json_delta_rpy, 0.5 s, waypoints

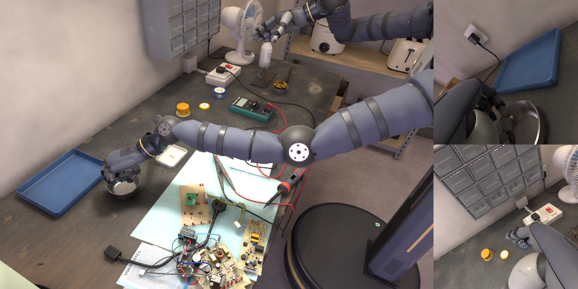R 554 -20 1066, 43 70 -58, 75 -63 -21, 96, tips 15 -12 123, 21 106 124, 4 106 125, -13 107 122, -28 104 102. L 731 523 792, 12 28 -95, -75 -60 -28, 0, tips 18 -37 106, 19 -52 108, 7 -44 67, -10 -42 60, -21 -40 54. Camera 269 852 1383, 34 -68 -65, -88 -48 4

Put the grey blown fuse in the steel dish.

{"right": {"position": {"x": -0.2, "y": 0.1, "z": 0.3}}, "left": {"position": {"x": 1.1, "y": -1.8, "z": -24.4}, "rotation": {"roll": 0.0, "pitch": -0.1, "yaw": 0.0}, "thumb": {"thumb_x": 0.1, "thumb_y": -2.7, "thumb_z": -1.1}, "index": {"index_x": 0.6, "index_y": 3.5, "index_z": -2.1}, "middle": {"middle_x": 0.0, "middle_y": 0.0, "middle_z": -0.1}, "ring": {"ring_x": -0.1, "ring_y": 0.0, "ring_z": -0.6}, "little": {"little_x": 0.4, "little_y": 0.0, "little_z": -0.3}}}
